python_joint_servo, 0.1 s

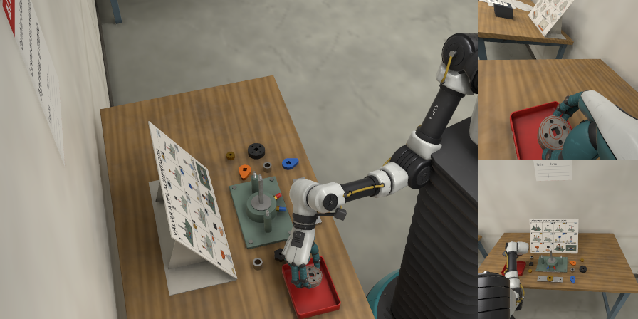R joints 23 -7 84 24 -80 -22, 529 -69 76, -14 26 -95, 87 50 1, 49, tips 16 15 124, 24 79 125, 6 79 125, -10 42 56, -22 42 50. Torso joints 447. Base. Camera 1062 681 1562, -28 -61 -74, -88 48 -5
arm.servo_j([0.395, -0.130, 1.474, 0.414, -1.394, -0.376])
arm.gripper.move(0.049)
arm.move_thumb(0.016, 0.015, 0.124)
arm.move_index(0.024, 0.079, 0.125)
arm.move_middle(0.006, 0.079, 0.125)
arm.move_ring(-0.010, 0.042, 0.056)
arm.move_little(-0.022, 0.042, 0.050)
torso.move(0.447)
base.move(0.000, 0.000, 0.000)

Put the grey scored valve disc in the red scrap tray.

arm.servo_j([0.394, -0.128, 1.462, 0.417, -1.381, -0.381])
arm.gripper.move(0.034)
arm.move_thumb(0.019, 0.050, 0.115)
arm.move_index(0.022, 0.061, 0.122)
arm.move_middle(0.006, 0.061, 0.120)
arm.move_ring(-0.010, 0.042, 0.057)
arm.move_little(-0.021, 0.041, 0.051)
